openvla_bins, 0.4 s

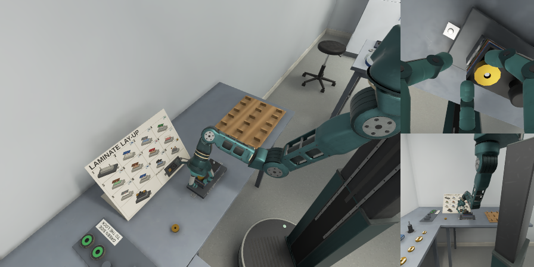R -4 206 988, 0 69 72, 60 -58 56, 40, tips 0 -28 152, 28 16 153, -21 12 151. Base. Camera 934, -1 -69 -72

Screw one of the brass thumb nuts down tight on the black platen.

130 120 136 128 128 128 66 128 128 128 126 126 128 126 129 129 128 128 128
